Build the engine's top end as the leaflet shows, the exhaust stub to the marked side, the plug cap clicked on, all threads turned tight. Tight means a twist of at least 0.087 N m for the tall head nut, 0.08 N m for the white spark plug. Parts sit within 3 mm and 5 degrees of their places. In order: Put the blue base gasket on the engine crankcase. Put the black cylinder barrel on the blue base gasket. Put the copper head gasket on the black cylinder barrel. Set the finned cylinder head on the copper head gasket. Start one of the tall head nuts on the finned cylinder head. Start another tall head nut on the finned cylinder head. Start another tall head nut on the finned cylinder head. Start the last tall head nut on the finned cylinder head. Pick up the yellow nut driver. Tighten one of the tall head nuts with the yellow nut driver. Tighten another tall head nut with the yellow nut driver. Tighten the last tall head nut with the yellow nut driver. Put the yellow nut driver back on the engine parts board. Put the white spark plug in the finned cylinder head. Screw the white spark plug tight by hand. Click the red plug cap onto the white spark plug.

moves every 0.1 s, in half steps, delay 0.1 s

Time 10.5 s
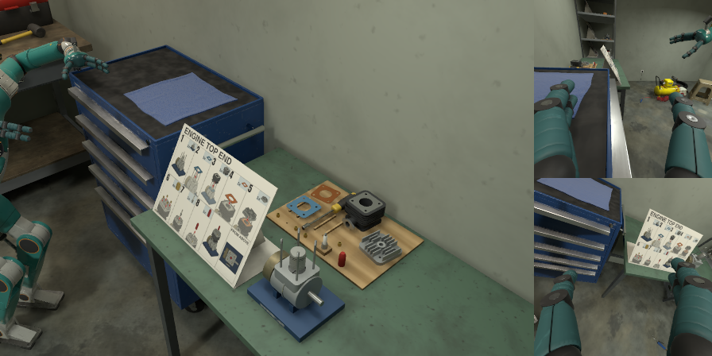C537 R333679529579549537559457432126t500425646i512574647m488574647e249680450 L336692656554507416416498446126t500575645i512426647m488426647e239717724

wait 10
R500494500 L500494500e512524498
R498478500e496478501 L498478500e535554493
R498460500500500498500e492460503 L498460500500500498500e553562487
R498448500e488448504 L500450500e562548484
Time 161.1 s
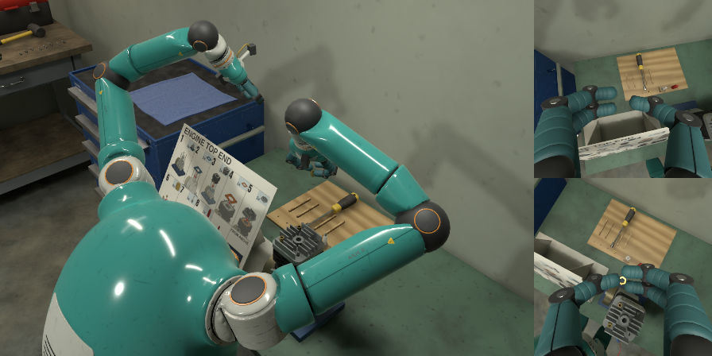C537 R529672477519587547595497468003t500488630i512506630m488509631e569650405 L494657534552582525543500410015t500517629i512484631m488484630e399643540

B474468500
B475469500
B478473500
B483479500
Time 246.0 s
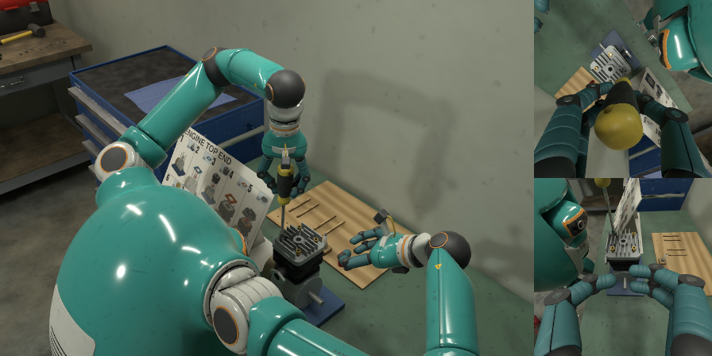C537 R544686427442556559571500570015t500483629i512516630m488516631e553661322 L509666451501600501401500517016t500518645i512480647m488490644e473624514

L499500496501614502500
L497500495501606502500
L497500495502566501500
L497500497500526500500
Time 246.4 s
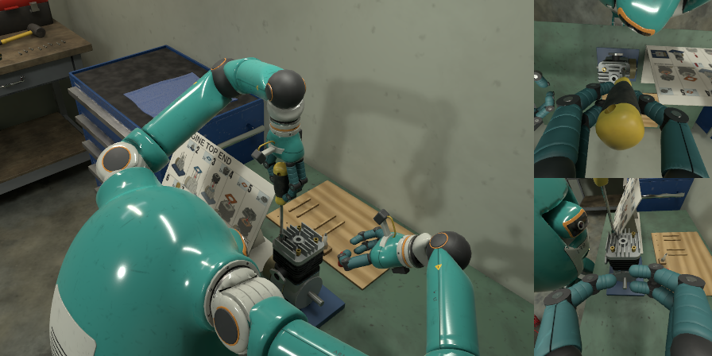C537 R544686427442556559571500570015t500483629i512516630m488516631e553662322 L509666450500600500441500581016t500518645i512480647m488490644e478631514

L497500497
hold
L500500500500500500500t500490496m500500499
hold
L498500499
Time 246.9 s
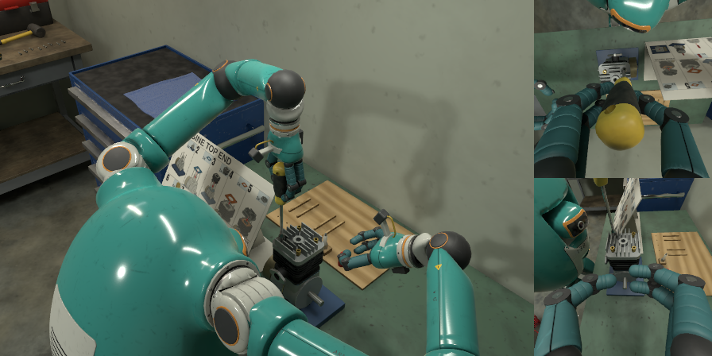C537 R544686427442556559571500570015t500483629i512516630m488516631e553662322 L509666450501600500446500584016t500518645i512480647m488490644e478632514

hold
L500500500
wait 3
Lt500491497i500513496
L499500498t500496499i500506498
L497500497500490500500t500501500i500500501
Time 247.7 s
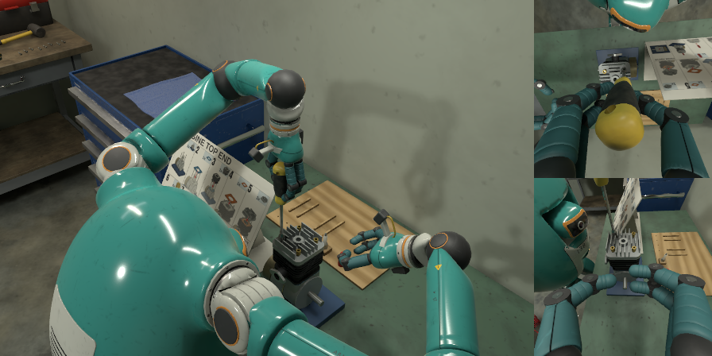C537 R544686427442556559571500570015t500483629i512516630m488516631e553662322 L509666450501600500446501584016t500518645i512480647m488490644e478632514

L497500497500454500500t500502500i500498500m500498500
L499500498500414500500t500502500i500497500m500497500e475456499
L500498500498394499500t500503499i500496499m500496500e459440498
L501498502499392498500t500504499m500492501
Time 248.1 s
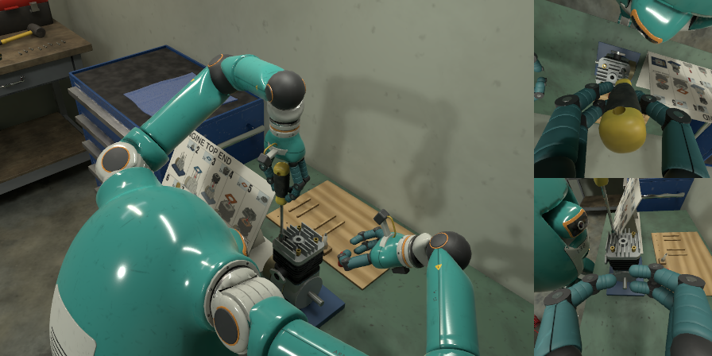C537 R544685427442556559571500570015t500483629i512516630m488516631e553662322 L509666450500600500416500554022t500521646i512478647m488487644e476628514

L499500502499392498500t500504500m500491502e470460495
L501500502498390499500m500492502
L499498502498390499500t500501501e472462490
L499498502498392499500i500501500
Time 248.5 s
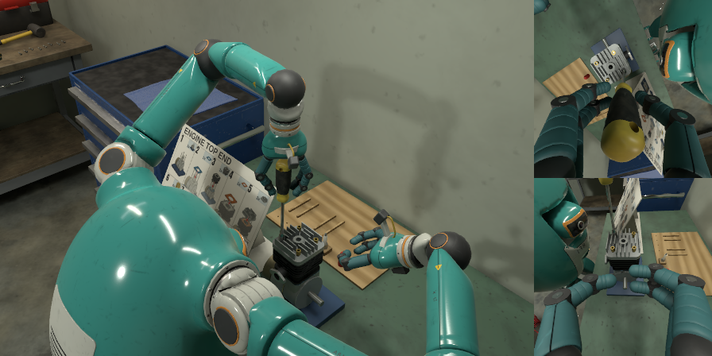C537 R544686427442556559571500570015t500483629i512516630m488516631e553662322 L509666451500600500403500476032t500526645i512475647m488478646e469619513

L498498501499392498500
L498500501499392498500m500499501
L498500501498392499500
L500498500498392499500
